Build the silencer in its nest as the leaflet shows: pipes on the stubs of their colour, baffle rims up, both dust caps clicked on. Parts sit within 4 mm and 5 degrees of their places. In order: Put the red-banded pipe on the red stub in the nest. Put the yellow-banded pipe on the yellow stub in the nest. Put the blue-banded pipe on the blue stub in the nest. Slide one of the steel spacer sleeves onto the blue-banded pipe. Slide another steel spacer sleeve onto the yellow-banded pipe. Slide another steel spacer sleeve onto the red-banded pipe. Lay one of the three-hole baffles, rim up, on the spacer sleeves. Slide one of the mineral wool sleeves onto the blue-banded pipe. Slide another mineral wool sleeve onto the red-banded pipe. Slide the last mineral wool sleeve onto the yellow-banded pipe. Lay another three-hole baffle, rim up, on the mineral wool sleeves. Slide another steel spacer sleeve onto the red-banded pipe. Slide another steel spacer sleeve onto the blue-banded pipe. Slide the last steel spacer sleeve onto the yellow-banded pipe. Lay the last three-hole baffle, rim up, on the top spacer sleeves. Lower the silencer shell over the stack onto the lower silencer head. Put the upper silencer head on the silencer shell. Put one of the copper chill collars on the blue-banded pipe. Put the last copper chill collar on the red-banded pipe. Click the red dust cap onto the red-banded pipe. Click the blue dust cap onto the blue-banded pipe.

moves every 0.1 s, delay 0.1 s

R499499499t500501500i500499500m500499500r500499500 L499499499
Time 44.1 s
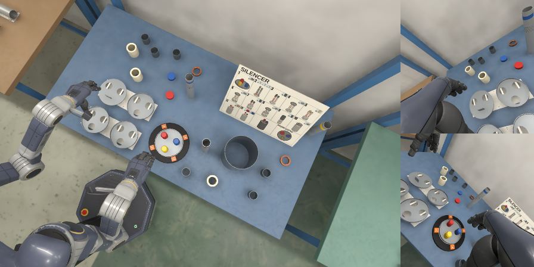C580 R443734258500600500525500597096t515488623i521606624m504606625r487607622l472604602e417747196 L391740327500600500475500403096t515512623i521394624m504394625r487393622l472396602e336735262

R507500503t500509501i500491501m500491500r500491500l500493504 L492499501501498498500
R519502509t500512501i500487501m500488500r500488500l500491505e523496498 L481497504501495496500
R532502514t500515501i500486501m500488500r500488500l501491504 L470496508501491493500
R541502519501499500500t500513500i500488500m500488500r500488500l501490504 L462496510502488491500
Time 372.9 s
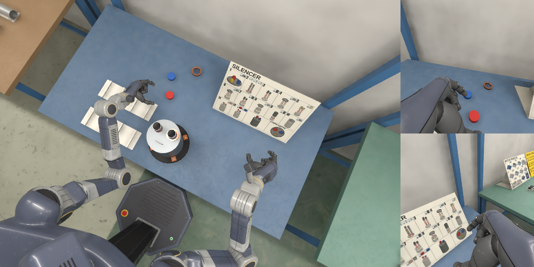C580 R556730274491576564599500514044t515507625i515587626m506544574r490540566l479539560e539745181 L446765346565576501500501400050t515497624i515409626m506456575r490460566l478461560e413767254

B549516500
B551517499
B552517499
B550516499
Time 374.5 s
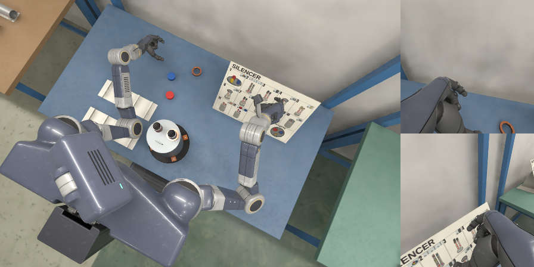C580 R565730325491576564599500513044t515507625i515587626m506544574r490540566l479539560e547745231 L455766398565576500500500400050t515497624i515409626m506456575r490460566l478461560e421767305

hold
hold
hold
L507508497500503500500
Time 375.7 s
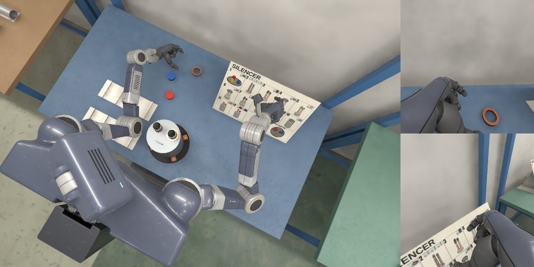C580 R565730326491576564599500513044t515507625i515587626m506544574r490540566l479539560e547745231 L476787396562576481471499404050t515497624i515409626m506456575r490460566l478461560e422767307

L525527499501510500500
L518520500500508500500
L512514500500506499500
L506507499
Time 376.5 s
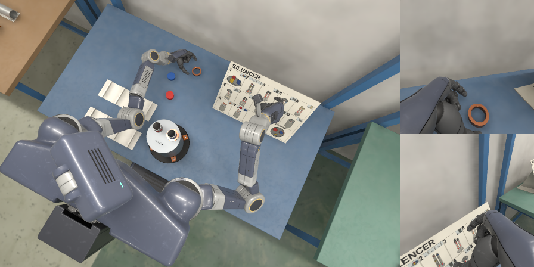C580 R565730325491576564599500513044t515507625i515587626m506544574r490540566l479539560e547745231 L489802396558575470454500411050t515497624i515409626m506456575r490460566l478461560e424762314

L504507498
L509513496
L511515494
L510515494
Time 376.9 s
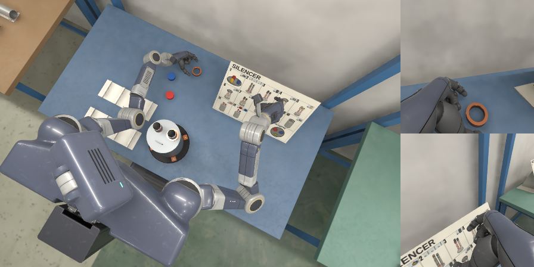C580 R565730326491576564599500513044t515507625i515587626m506544574r490540566l479539560e547745231 L491805395558575470454500411050t515497624i515409626m506456575r490460566l478461560e425762314

L508512495
L506508496
L503504497
hold
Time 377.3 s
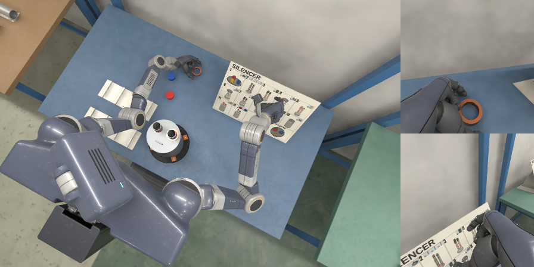C580 R565730325491576564599500513044t515507625i515587626m506544574r490540566l479539560e547745231 L495811393559575470454500411050t515497624i515409626m506456575r490460566l478461560e426762314

Lt500494500i500504500m500500499l501500499
Lt500487500i501512500m500500497r500500497l501500497
Lt500479499i501520499
Lt501471496i502528496m500500497r500500497l501500497
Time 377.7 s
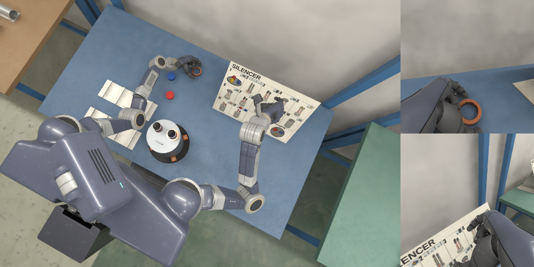C580 R565730325491576564599500513044t515507625i515587626m506544574r490540566l479539560e547745231 L495811393559575470454500411038t516490625i516416626m506456573r490460564l479461558e426762314

Lt501471493i502528493m500500497r500500497l501500497
Lt501472493i502527493m500500497
Lt501472493i502528493m500500497r500500497l500500498
Lm500500497r500500497l500500498
Lm500500497l500500498
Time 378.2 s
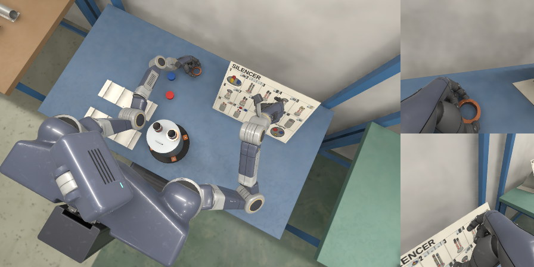C580 R565730325491576564599500513044t515507625i515587626m506544574r490540566l479539560e547745231 L495811392559575470454500411027t517482624i516423625m506456569r490460560l479461555e426762314

L498498499
L499487498i502527493m500500497r500499498l500499499
L500473495
L500465482501501500500
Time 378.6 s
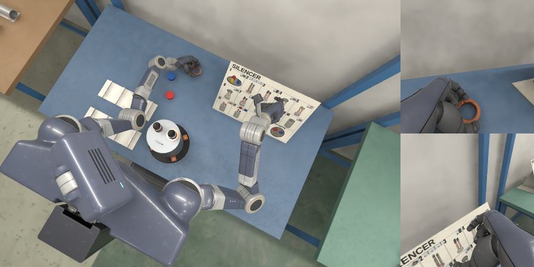C580 R565730326491576564599500513044t515507625i515587626m506544574r490540566l479539560e547745231 L495809392558575470454500411027t516482624i515423625m506456565r490460558l479460553e426762313

L501464468500502500500i504528493m500499499r499499499l500499499e499511474
L502464461500503500500
L502465459500503500500
L503466458499503500500r500498499l500499499
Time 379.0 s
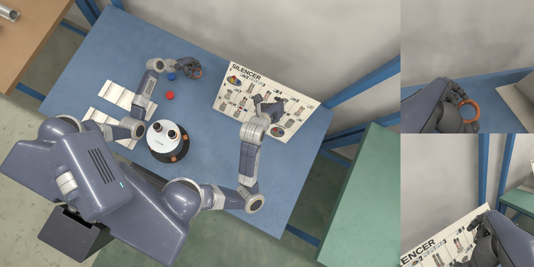C580 R565730325491576564599500513044t515507625i515587626m506544574r490540566l479539560e547745231 L496793380557576469452501412027t516482624i516423625m506455563r490459557l478459551e424767302

L503466458499503500500
L502466460500503500500
L502469462500503499500
L502476470499503499500
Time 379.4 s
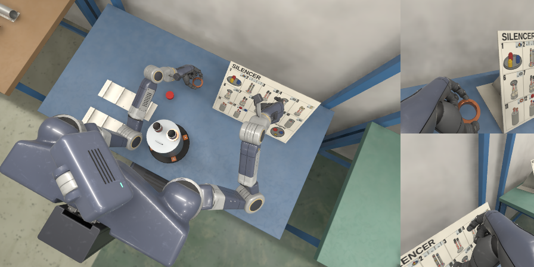C580 R565730326491576564599500513044t515507625i515587626m506544574r490540566l479539560e547745231 L497779362556576467449501414027t516482624i516423625m506455563r490457556l478458551e420771293

L501482479
L500490490
L499497497
hold
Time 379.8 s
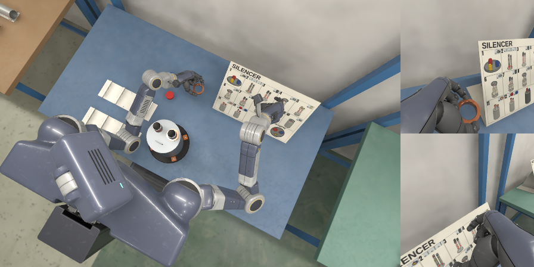C580 R565730325491576564599500513044t515507625i515587626m506544574r490540566l479539560e547745231 L498771352556576466447500415027t516482624i516423625m506455563r490457556l478458551e419772291

hold
hold
hold
B498503500
B492511500
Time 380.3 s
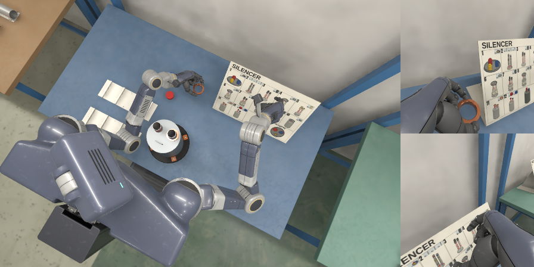C580 R565730325491576564599500513044t515507625i515587626m506544574r490540566l479539560e547745231 L498771352555576465447500415027t516482624i516423625m506455563r490457556l478458551e419772291

B483522500
B475533500
B469541500
B465545500
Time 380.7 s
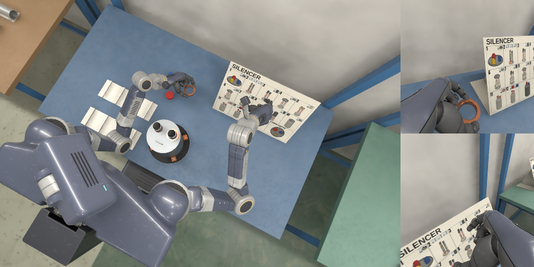C580 R551730323491576564599500514044t515507625i515587626m506544574r490540566l479539560e536745230 L484771350555576465447500415027t516482624i516423625m506455563r490457556l478458551e407772289

B465546500
B467543500
B471537500
B478529500
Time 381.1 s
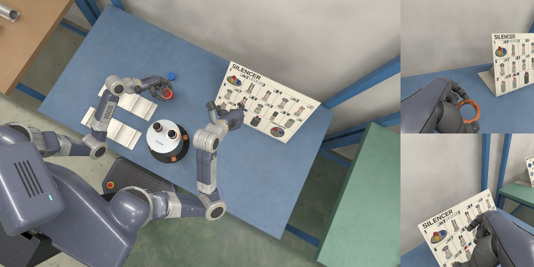C580 R525730319492576564599500513044t515507625i515587626m506544574r490540566l479539560e511745225 L459771345556575465447500415027t516482624i516423625m506455563r490457556l478458551e383772285

B486519500
L502500500
hold
hold
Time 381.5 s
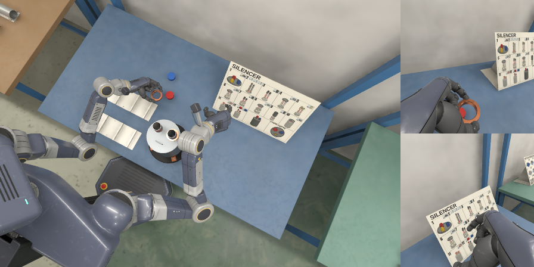C580 R517730317492576564599500513044t515507625i515587626m506544574r490540566l479539560e500745223 L450771344556575465447500415027t516482624i516423625m506455563r490457556l478458551e372772283

hold
hold
hold
hold
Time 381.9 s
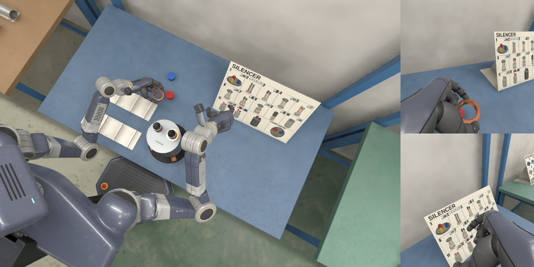C580 R518730317491576564599500513044t515507625i515587626m506544574r490540566l479539560e501745223 L452771344556576465447500415027t516482624i516423625m506455563r490457556l478458551e372772283

hold
hold
hold
L500488491
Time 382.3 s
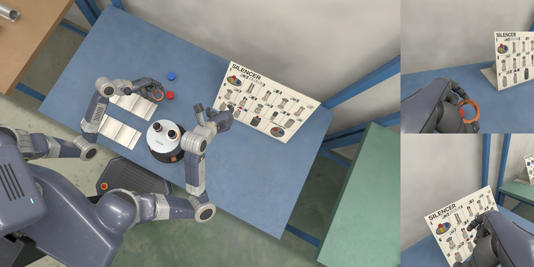C580 R518730317491576564599500513044t515507625i515587626m506544574r490540566l479539560e501745223 L452771344555576465447500415027t516482624i516423625m506455563r490457556l478458551e372772283

L501475482500501500500
L501465475500502500500
L502460470500502500500t503473493
L502458468500502500500
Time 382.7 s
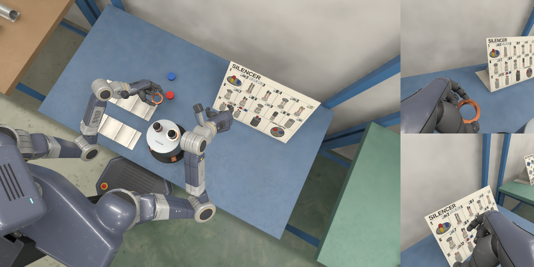C580 R518730317491576564599500513044t515507625i515587626m506544574r490540566l479539560e501745223 L452760335555576464445500416027t516482624i516423625m506455563r490457556l478458551e374771282

L501459467500503500500
L501464462500503500500
L502471457500503500500
L502482455500503500500
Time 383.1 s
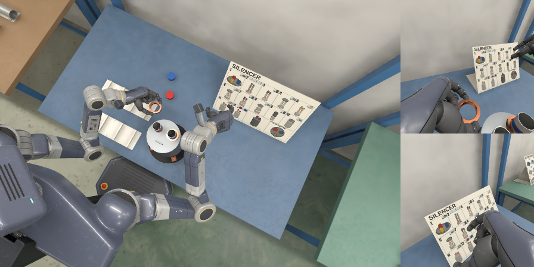C580 R518730317491576564599500513044t515507625i515587626m506544574r490540566l479539560e501745223 L454743319554576463442500418027t516482624i516423625m506455563r490457556l478458551e380768282

L502492458500503500500
L501503471
L500511486499501500500
L499509496
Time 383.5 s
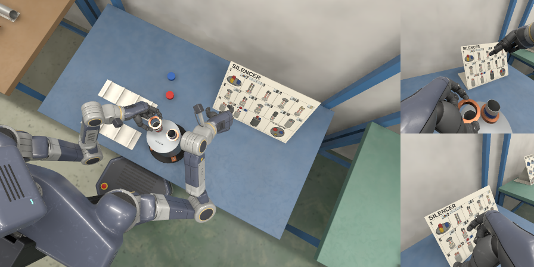C580 R518730317491576564599500513044t515507625i515587626m506544574r490540566l479539560e501745223 L455741304552576461440500420027t516482624i516423625m506455563r490457556l478458551e380769278

hold
hold
hold
L499500497
L500503496
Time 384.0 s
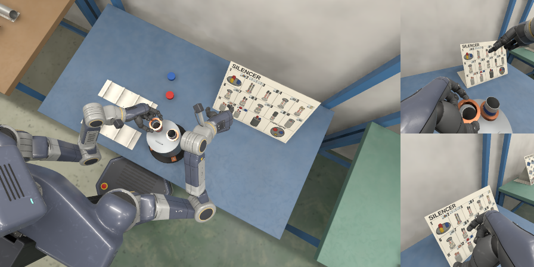C580 R518730317491576564599500513044t515507625i515587626m506544574r490540566l479539560e501745223 L455743304552576460440500420027t516482624i516423625m506455563r490457556l478458551e377770277

L500505497
L499508499
L498514499t503472493
L499518500
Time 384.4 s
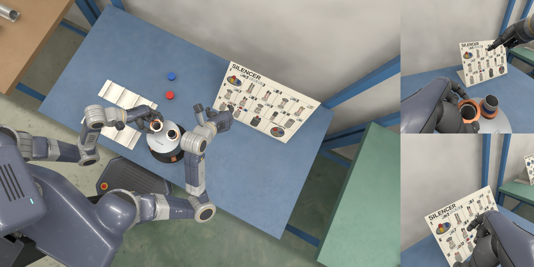C580 R518730317491576564599500513044t515507625i515587626m506544574r490540566l479539560e501745223 L455746303552576461440500420027t516482624i516423625m506455563r490457556l478458551e375771276

L499519500
L499517499500500499500
L498513500
L498509500
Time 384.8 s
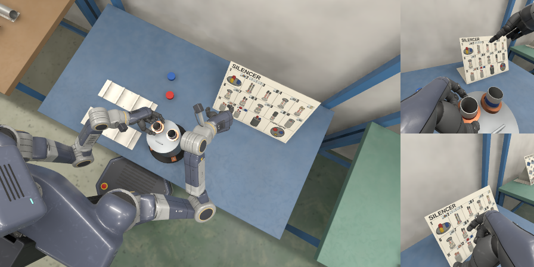C580 R518730317491576564599500513044t515507625i515587626m506544574r490540566l479539560e501745223 L455754303552575460440500420027t516482624i516423625m506455563r490457556l478458551e367774275

L499504500
hold
hold
Lt502479495i501521496
Lt501493499i500507499
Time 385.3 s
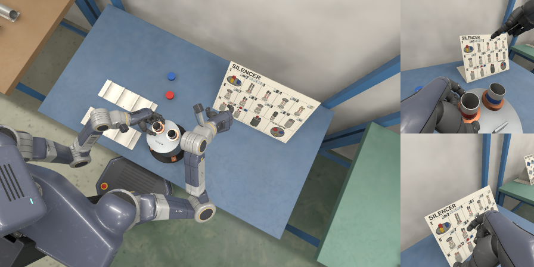C580 R518730317491576564599500513044t515507625i515587626m506544574r490540566l479539560e501745223 L455757303553575460440500420027t516482624i516423625m506455563r490457556l478458551e364775275

Lt500501500i500499500
Lt500502500i501498500
Lt500503500i501497500
Lt500503500i500496500
Lt500510500i500492500m500501505r500502504l501502504
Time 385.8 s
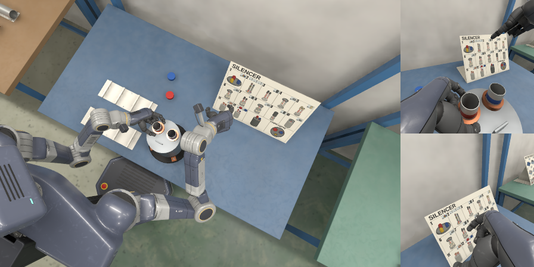C580 R518730317491576564599500513044t515507625i515587626m506544574r490540566l479539560e501745223 L455757303553575460440500420032t516485624i516420625m506455563r490457556l478458551e364775275

Lt499508500i499495500m500502507r500501504l500501503
Lm500501507r500502507l501502506
Lm500500506l500501503
Lr500500504
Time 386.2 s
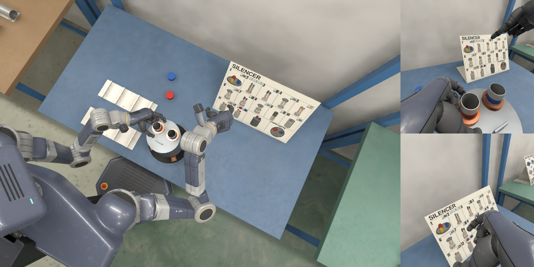C580 R518730317491576564599500513044t515507625i515587626m506544574r490540566l479539560e501745223 L455757303553575460440500420043t516493624i515414625m506457570r490459560l478460554e364775275

Lr500500502l500500502
Lm500500501r500500502
hold
Li500499500r500500501l501500501
L497499500i500501500l501500502
L490494506t499499500i501500500
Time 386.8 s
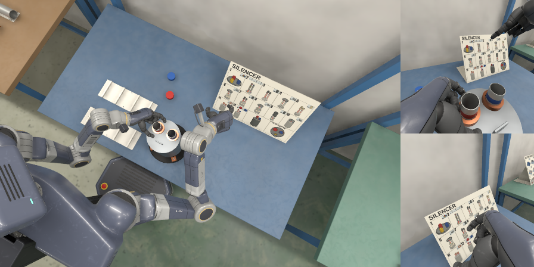C580 R518730317491576564599500513044t515507625i515587626m506544574r490540566l479539560e501745223 L455757303553575460440500420044t515494624i515414625m506457574r490459565l478461558e364775275

L481487513i500501500
L476478517t500499500i500499500e515496504
L476474518501501500500
L484478521503504502500
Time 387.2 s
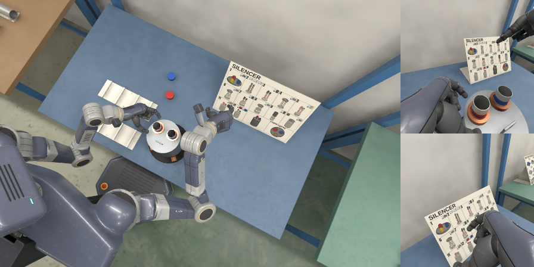C580 R518730317491576564599500513044t515507625i515587626m506544574r490540566l479539560e501745223 L449751308553575461440500420043t515493624i515414625m506457574r490459566l479461560e367774276

L494488525505506504500
L503509528507509506500
L508528529509510507500
L510536529510511507500i500501500
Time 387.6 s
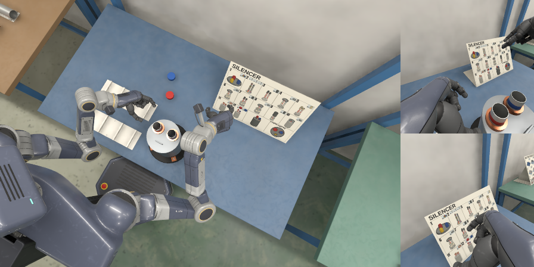C580 R518730317491576564599500513044t515507625i515587626m506544574r490540566l479539560e501745223 L446748319545581462433502426043t515493624i515413625m506457574r490459566l479461560e377770282

L510537529510511507500
L511537529510510506500
L511537529510510506500
L511537529510511506500
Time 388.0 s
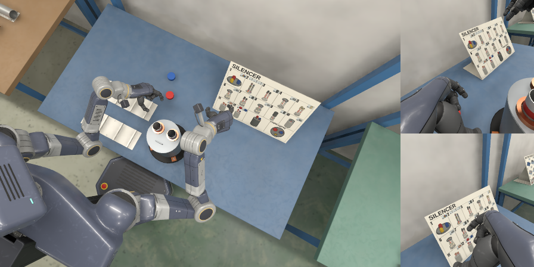C580 R518730317491576564599500513044t515507625i515587626m506544574r490540566l479539560e501745223 L450764333530590468421504439043t515493624i515414625m506457574r490459566l479461560e377769287

L511537529511511506500
L511537528511510507500
L510538528510510507500
L510536527510510506500
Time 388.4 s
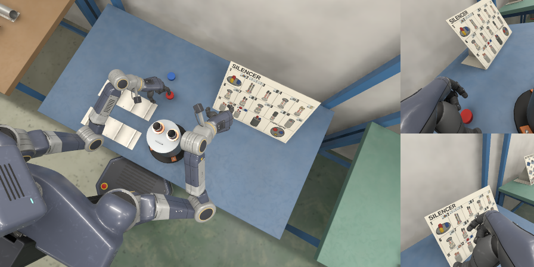C580 R518730317491576564599500513044t515507625i515587626m506544574r490540566l479539560e501745223 L455781346515596478411503454043t515493624i515414625m506457574r490459566l479461560e379766293

L510532525510509505500
L507525520508507504500
L504518513506505503500
L502509506
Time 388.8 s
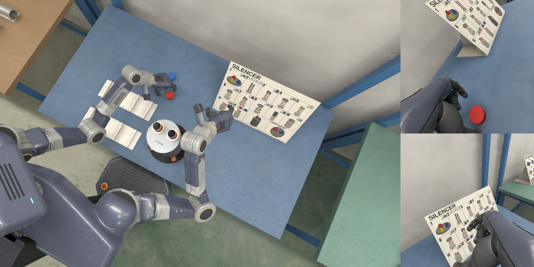C580 R518730317491576564599500513044t515507625i515587626m506544574r490540566l479539560e501745223 L459796358504599489405500468043t515493624i515414625m506457574r490459566l479461560e383762300

hold
hold
hold
L500509499
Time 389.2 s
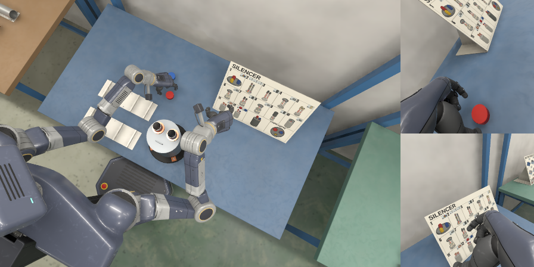C580 R518730317491576564599500513044t515507625i515587626m506544574r490540566l479539560e501745223 L460798359502600492405500469043t515493624i515414625m506457574r490459566l479461560e383761301

L500518498
L499521497e500502496
L500519498e501501496
L500516498
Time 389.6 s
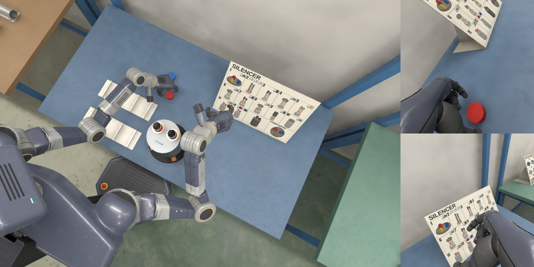C580 R518730317491576564599500513044t515507625i515587626m506544574r490540566l479539560e501745223 L460805359502600492405500469043t515493624i515414625m506457574r490459566l479461560e383762300

L499513498
L498507499
hold
hold
